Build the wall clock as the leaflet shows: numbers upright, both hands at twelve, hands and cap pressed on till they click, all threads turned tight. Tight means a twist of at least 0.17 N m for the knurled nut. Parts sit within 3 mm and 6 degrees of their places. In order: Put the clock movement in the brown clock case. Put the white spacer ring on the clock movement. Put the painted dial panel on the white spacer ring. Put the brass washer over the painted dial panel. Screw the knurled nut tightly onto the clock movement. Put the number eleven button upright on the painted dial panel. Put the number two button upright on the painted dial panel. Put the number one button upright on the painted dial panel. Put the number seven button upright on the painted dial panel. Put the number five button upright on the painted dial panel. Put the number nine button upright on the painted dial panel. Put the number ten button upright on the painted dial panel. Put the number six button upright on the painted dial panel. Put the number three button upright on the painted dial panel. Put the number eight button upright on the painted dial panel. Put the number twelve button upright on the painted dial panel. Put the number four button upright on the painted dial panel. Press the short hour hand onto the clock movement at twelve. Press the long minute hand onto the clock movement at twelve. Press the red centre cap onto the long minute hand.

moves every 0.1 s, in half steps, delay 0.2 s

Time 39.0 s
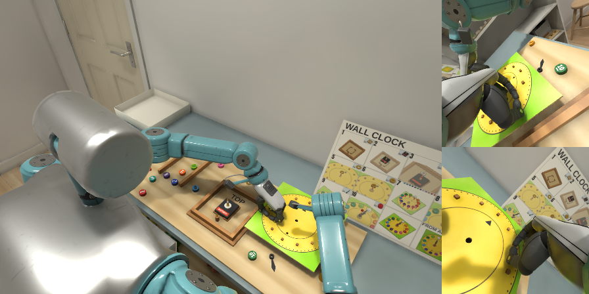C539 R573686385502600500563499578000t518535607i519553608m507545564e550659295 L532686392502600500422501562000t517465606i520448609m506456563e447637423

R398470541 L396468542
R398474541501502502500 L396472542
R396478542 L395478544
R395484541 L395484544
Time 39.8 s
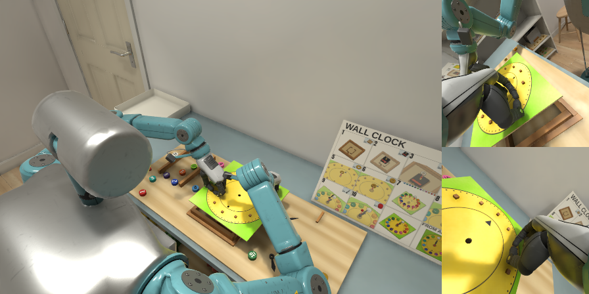C539 R530676402501600500564499577000t518535607i519553608m507545564e542663323 L489676409501600500423501563000t517465606i520448609m506456563e406634447

R481520507 L481520507
R494516502 L492516503
R498510501
L500502500
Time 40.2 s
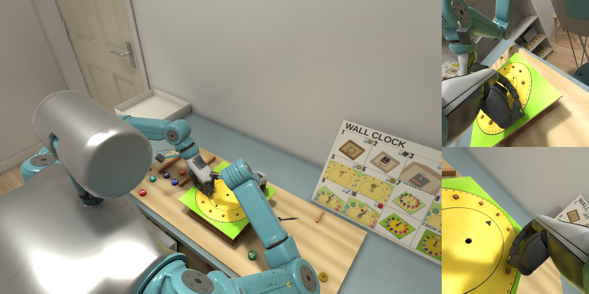C539 R523680405501600500564499577000t518535607i519553608m507545563e537665329 L481680412500600500423500564000t517465606i520448609m506456563e396635448

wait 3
L500500500
hold
Lt503487493i502513490m500499499
hold
R500500500498500501500 L500502500497500500500
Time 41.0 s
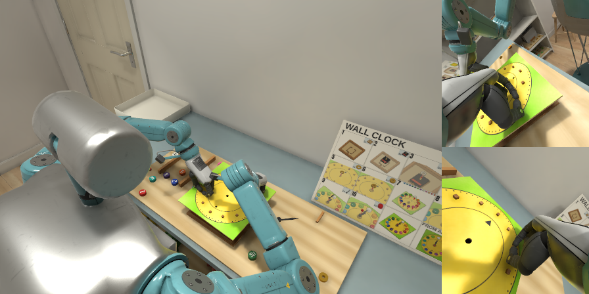C539 R523681405501600500564500577000t518535607i519553608m507545563e537666328 L481680412500600500423500564000t517465606i520448609m506456563e395636448

R501502502493500501500 L500504500493498501500
R501506502492500499500 L500506500493498501500
R500508500494500499500 L500510500
R502510499 L500512500497500500500
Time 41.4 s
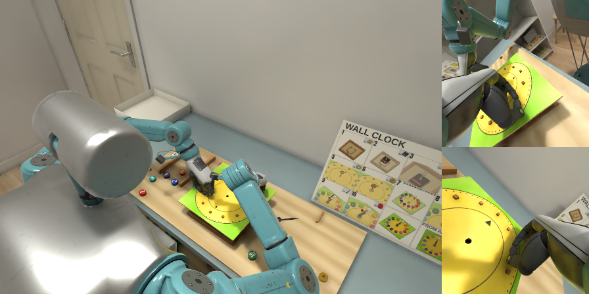C539 R523681405500600498564501577000t518535607i519553608m507545563e537666329 L481681412500600498423501564000t518465607i519448609m506455562e395636448

R502512499 L500512500
R500512500 L500510500500500500500
R500512500 L499510498
R500512500 L497512500
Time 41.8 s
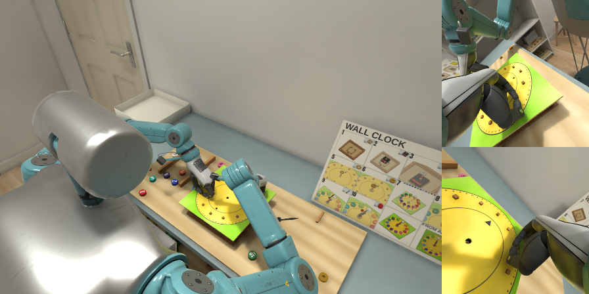C539 R523683405500600495564503577000t518535607i519553608m507545563e537666329 L481683412500600495423503563000t518465607i519448609m506455562e395638447

R500510500 L498512501
R502510499 L498512501
R502512499 L500510500
R502512499i502488493 L500510500
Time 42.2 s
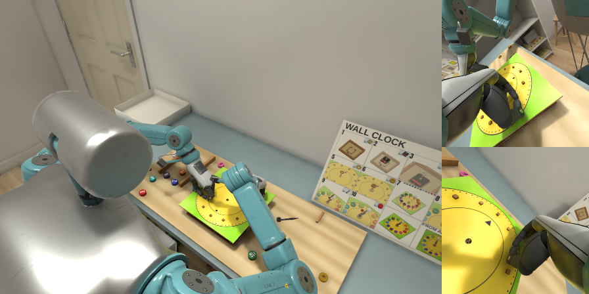C539 R522685405500600495564503577000t518535607i519553608m507545563e536667328 L481686412500600495423503563000t518465607i519448609m506455562e395639447

R501510502 L500512500
R501512502 L500512500
R500512500 L500510500e498498501
R499512498 L500510500
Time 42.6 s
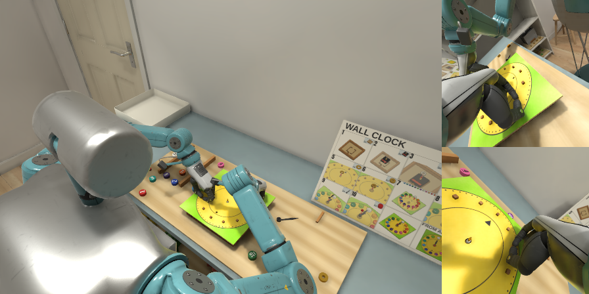C539 R523688405501600495564503577000t518535607i520552608m507545563e536668327 L481688412500600496423503563000t518465607i519448609m506455562e395640447

R500510500 L498512501
R500510500 L500510500
R500508500 L501508502
R502506499 L500506500
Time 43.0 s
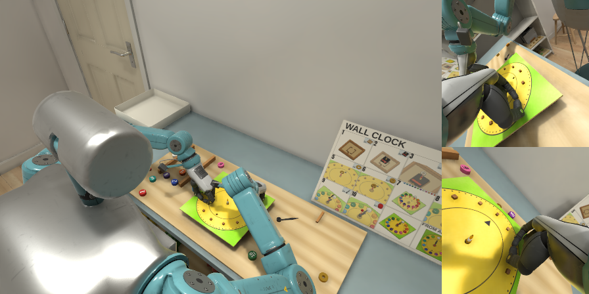C539 R523691405500600495564503577000t518535607i520552608m507545563e535669327 L481691412500600495423503563000t518465607i519448609m506455562e395641447

hold
hold
Rt500508496i500494497 L500502500t501493497i501507496
Rt499500500i500499500 Lt500501500i500501500
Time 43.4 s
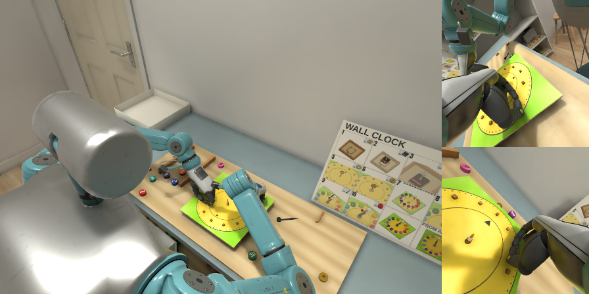C539 R523692405500600496564503577000t518535607i520552608m507545563e535669326 L481692412500600496423503563000t518465607i519448609m506455562e395641446

Rt500499500i500501500 Li500499500
Rt500498500i500502500 Lt500502500i500498500
Rt500497500i500503500 Lt500503500i499497500
Rt500496500i500503500 Lt500504500i499497500
R498500501t500492500i499510500m500499504 L500500500t500506501i499491500m500501504
Rt499489500i498515499m500499506 Lt500502500i499492499
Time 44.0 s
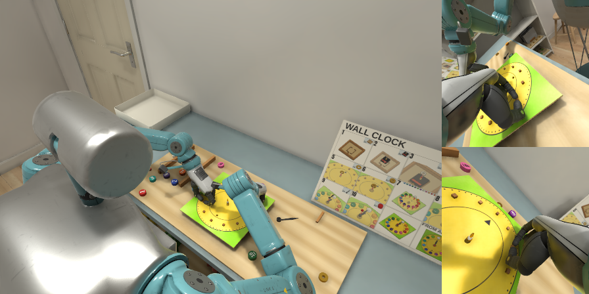C539 R523692405500600495564503577002t518533607i520554608m507545563e535670326 L481692412500600496423503563002t518468606i519445609m506455562e395641446

Rt499491499i498513499m500500506 Lt500499500m500500506
R500500500t499497499m500500506 Lm500500506
Ri499503500m500500505 Lm500500506
Rm500499504 Lm500500502
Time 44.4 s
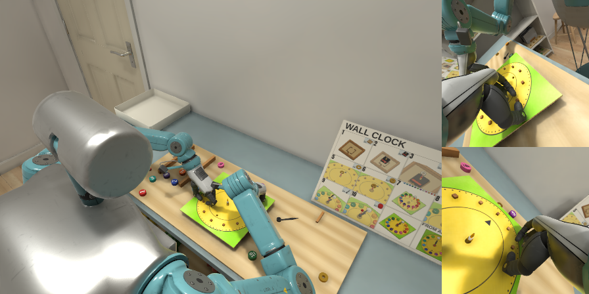C539 R523692405500600495564503577019t517522607i518569607m507544569e535670326 L481692412500600496423503563008t518470607i518437608m506456568e395641446

Lm500500502
Lm500500502
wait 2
R500498500 Lm500500501
R500496500
R500490500 L500498500
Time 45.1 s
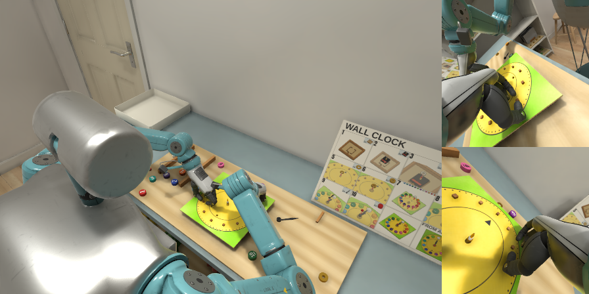C539 R523692405500600495564503577018t517523606i517571608m507543574e535670326 L481692412500600496423503563007t518469607i518437608m506456573e395641446

R500484500 L500496500
R499478511501490502500 L500490500
R499476531501474502500 L500484500
R499480551501458502500 L496474505500498500500
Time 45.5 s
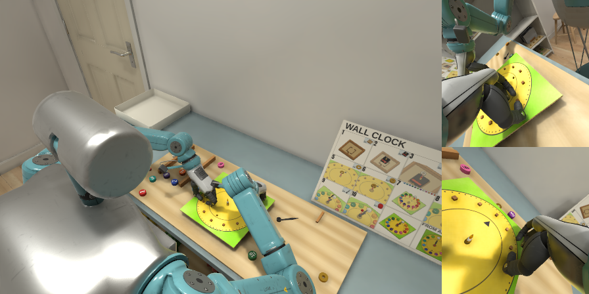C539 R523690405501600495564503577018t517523606i517571608m507543574e536669327 L481692412500600496423503563007t518469607i518437608m506456574e395641446

R499488567501442502500 L490464510500494500500
R496494584502428503500 L479456522500484500500
R497498598502416503500 L465450537501474502500
R497500598505416504500 L450448556501464502500
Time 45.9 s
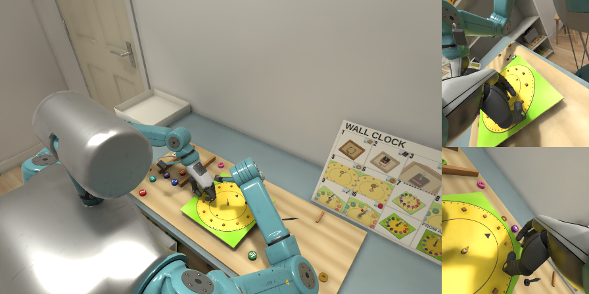C539 R522686415501600496539504592018t517523606i517571608m507543574e537664331 L480686413500600496421503562007t518469607i518437608m506456574e393639447

R498502585507428502500 L437450572501456502500
R499502564507446502500 L428454581501450502500e401460486
R499502541504464502500 L425458583501446502500e402460477
R500502523503480500500 L424462584503444500500
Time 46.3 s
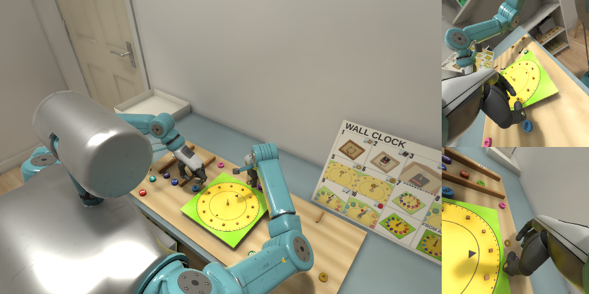C539 R522686434500600498482502598019t517523606i517571608m507543574e535655343 L470676424500600497408502540007t518469607i518437608m506456574e378632447

L424466584504444502500
R500500503500498500500 L429474578502450503500
L442478565501458502500
L457486549503468500500
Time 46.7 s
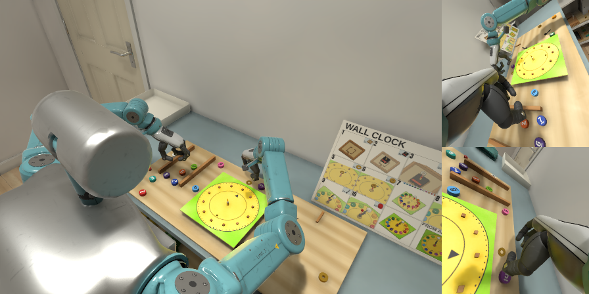C539 R522686440500600500465500594019t517523606i517571608m507543574e531651349 L454667442501600499400501500007t518469607i518437608m506456574e358625441

L470490533503478500500
L482494519501488502500
hold
hold
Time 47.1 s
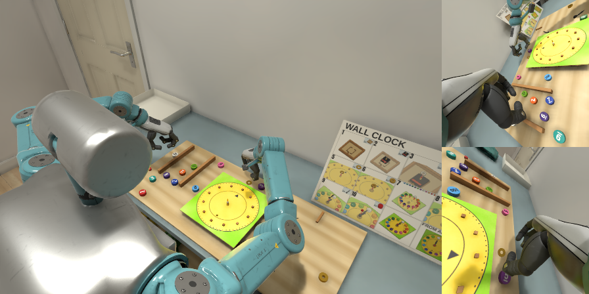C539 R521686440500600499465500594019t517523606i517571608m507543574e531651349 L444664453501600500403501475007t518469607i518437608m506456574e349623436

hold
R500514500
R498530501502500499500
R498544501
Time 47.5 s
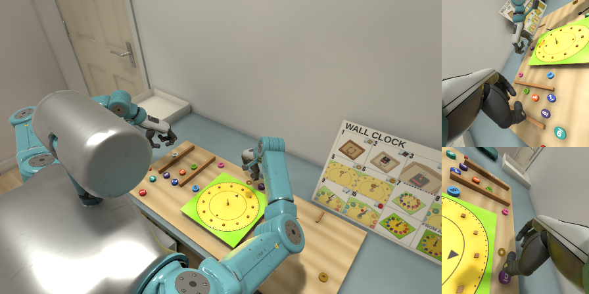C539 R522686440500600499465500594019t517523606i517571608m507543574e531651349 L443663454500600500404500474007t518469607i518437608m506456574e349623436

R501548502
R500542500
R500532500
R500520500
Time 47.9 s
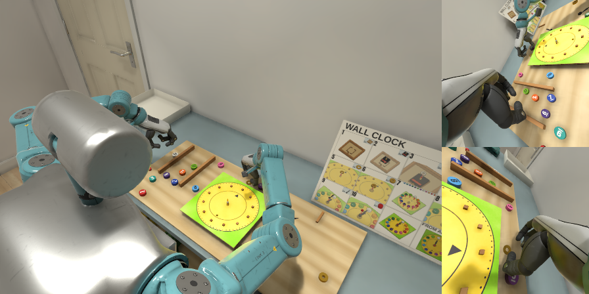C539 R521694441500600500465500594019t517523606i517571608m507543574e530654348 L443664454500600500404500474007t518469607i518437608m506456574e349623436

R500512500
R500506500
hold
hold
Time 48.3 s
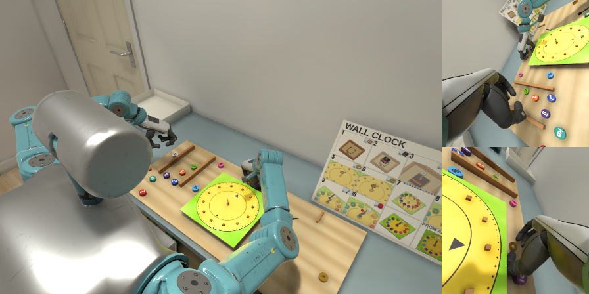C539 R522699441500600500465500594018t517523606i517571607m507543574e529656348 L443663454500600500404500474007t518469607i518437608m506456574e349623436

Rt500505500i500495500
hold
hold
Ri500496501
Ri500496501
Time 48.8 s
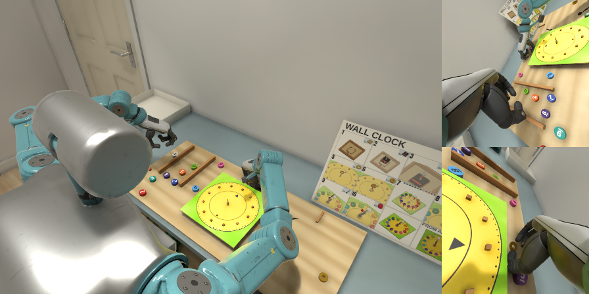C539 R521699441500600500465500594012t517527606i517566607m507543574e529656348 L443664454500600500404500474007t518469607i518437608m506456574e349623436

Rt500502500i500496500
Rt501503500i501495500
Rt501504500i501495500
Rt500502500i500498500
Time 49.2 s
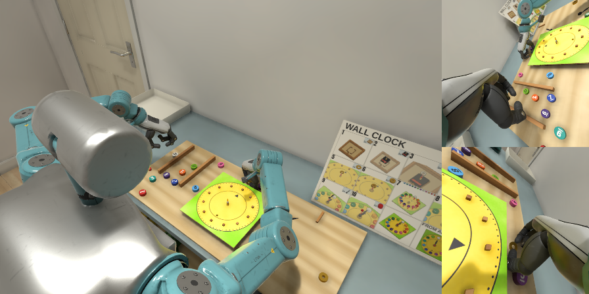C539 R521699441500600500465500594008t517529606i518562607m507543574e529656348 L443664454500600500404500474007t518469607i518437608m506456574e349623436

Rt500501499
Rt500503498i500497498m500500497
hold
Rt500504498i501496498m500500497
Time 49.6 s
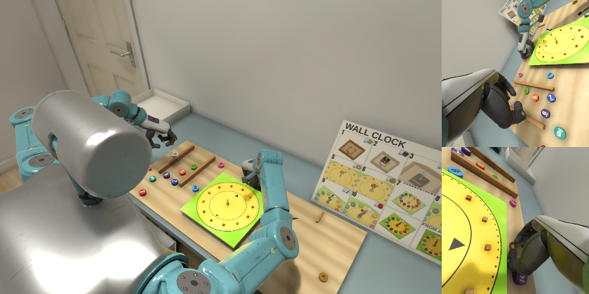C539 R521699441500600500465500594007t517530607i518561608m507543574e529656348 L443664454500600500404500474007t518469607i518437608m506456574e349623436

Rm500500497
hold
Rm500500497
hold
R500498500m500500497
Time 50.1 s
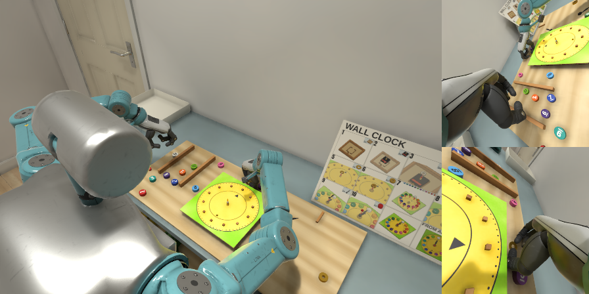C539 R522699441500600500465500594007t518531607i518562608m507543569e529656348 L443663454500600500404500474007t518469607i518437608m506456574e349623436

R500492500
R498482501t500503499i500496499m500501498
R497472500t500501499m500501500
R494460492m500500501
R488450479500498500500m500500502
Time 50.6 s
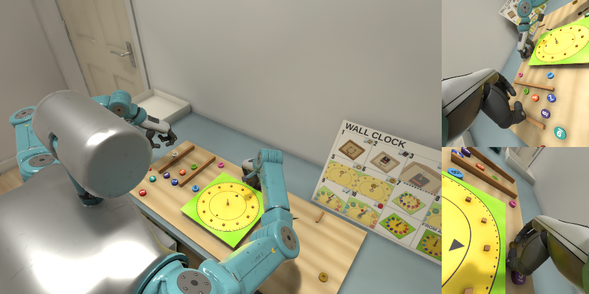C539 R521698441500600500465500594007t518531607i518562608m507544565e529655348 L443664454500600500404500474007t518469607i518437608m506456574e349623436

R474448457500496500500
R457454432500494500500
R447466415498492501500
R441480407498492501500t500502499i501496498
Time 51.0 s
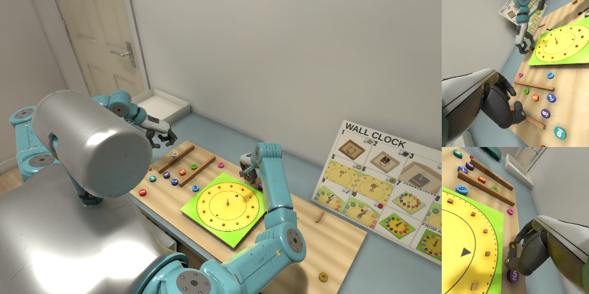C539 R518688436501600500463500593007t518531607i518561608m507544567e533655345 L443664454500600500404500474007t518469607i518437608m506456574e349623436

R444492414498492501500
R454498427t500503498i501495497m500500499
R466502446497496502500
R476504466i501495498m500500498
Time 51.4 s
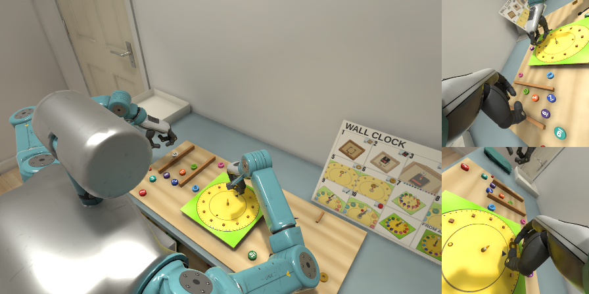C539 R507683418501600501459499591007t518531607i518561608m507544567e538661333 L443664454500600500404500474007t518469607i518437608m506456574e349623436

R487502480498498501500
Rt499502498i500496498
Rt499501499m500500501
Rm500500502
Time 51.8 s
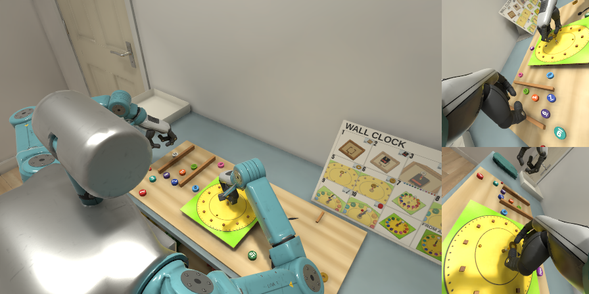C539 R501683409500600500457500590007t518531607i518561608m507544565e539664328 L443664454500600500404500474007t518469607i518437608m506456574e349623436

hold
Rm500500502
hold
hold
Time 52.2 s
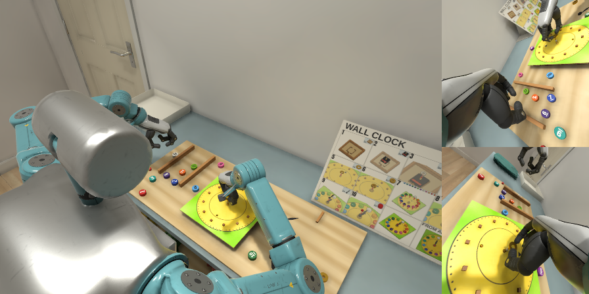C539 R501683409500600500457500590007t517531607i518561608m507544567e539664328 L443664454500600500404500474007t518469607i518437608m506456574e349623436

R498504501
R498506501
R498510501
R500510500
R500512500
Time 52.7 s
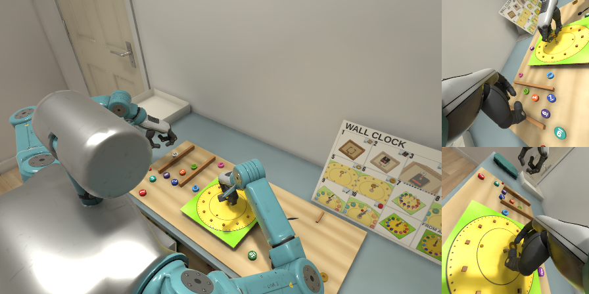C539 R501684409500600500457500590007t517531607i518561608m507544568e539664328 L443664454500600500404500474007t518469607i518437608m506456574e349623436

R500512500
R500512500
R500512500
R500512500
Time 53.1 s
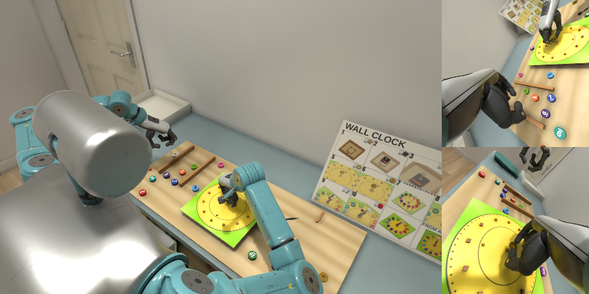C539 R501686409500600500457500590007t517531607i518561608m507544568e539665327 L443664454500600500404500474007t518469607i518437608m506456574e349623436

R500512500
R500512500
R500512500
R500512500
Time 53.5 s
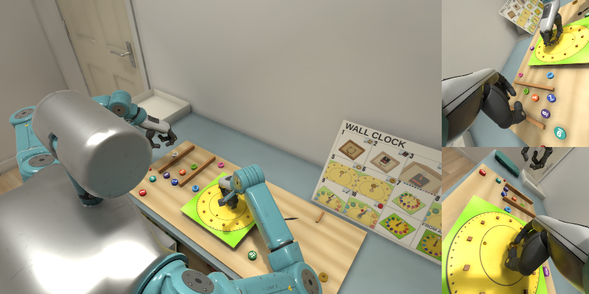C539 R501688409500600500457500590007t517531607i518561608m507544568e538666326 L443664454500600500404500474007t518469607i518437608m506456574e349623436

R500512500
R500512500
R500510500
R500506500
